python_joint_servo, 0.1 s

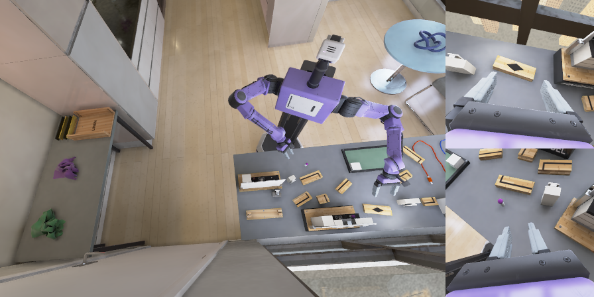R joints 114 29 53 127 60 27 31, 385 44 114, 17 59 -79, 96 -29 0, 36. L joints 121 123 60 115 37 66 11, 413 621 138, 59 32 -75, 47 -88 0, 93. Torso joints 797. Base. Camera 939 -73 1347, -31 -24 -92, -43 90 -9
right.servo_j([1.986, 0.499, 0.927, 2.210, 1.048, 0.474, 0.545])
right.gripper.move(0.036)
left.servo_j([2.112, 2.155, 1.046, 2.012, 0.639, 1.151, 0.195])
left.gripper.move(0.093)
torso.move(0.797)
base.move(0.000, 0.000, 0.000)

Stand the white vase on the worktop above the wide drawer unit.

right.servo_j([1.898, 0.255, 0.989, 2.037, 1.124, 0.436, 0.490])
left.servo_j([2.112, 2.155, 1.046, 2.012, 0.640, 1.150, 0.194])
